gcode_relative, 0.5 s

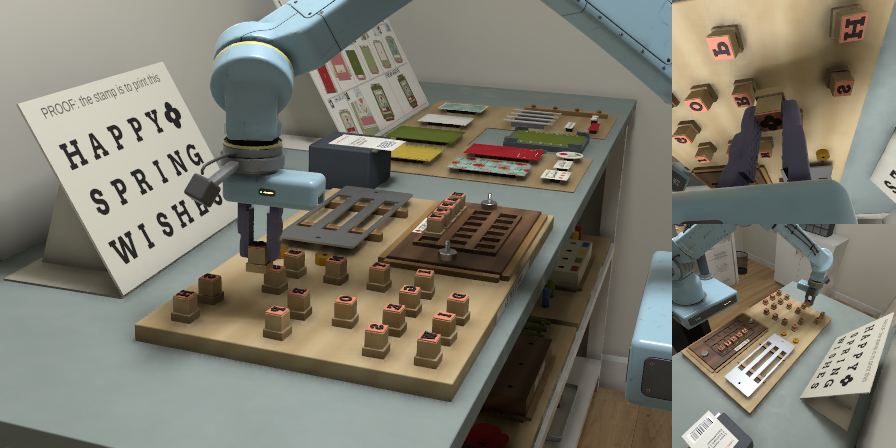R 588 310 923, 1 1 -100, 100 8 1, 19. Camera 135 1246 1287, 34 -89 -31, -93 -36 2

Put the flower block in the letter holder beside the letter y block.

G91 G1 X-44.4 Y-111.1 Z0.4 A1.6 B-2.1 C-1.8 S15.3
